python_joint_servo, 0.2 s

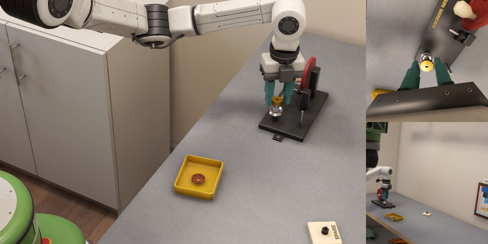R joints 99 -55 -117 81 -49 -105 74, 737 347 85, 0 0 -100, 87 50 0, 35. Torso joints 465. Base. Camera 945 -782 914, -29 72 -63, 92 38 1
arm.servo_j([1.734, -0.951, -2.037, 1.411, -0.857, -1.839, 1.296])
arm.gripper.move(0.035)
torso.move(0.465)
base.move(0.000, 0.000, 0.000)

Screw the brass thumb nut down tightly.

arm.servo_j([1.753, -0.915, -2.098, 1.416, -0.803, -1.877, 0.849])
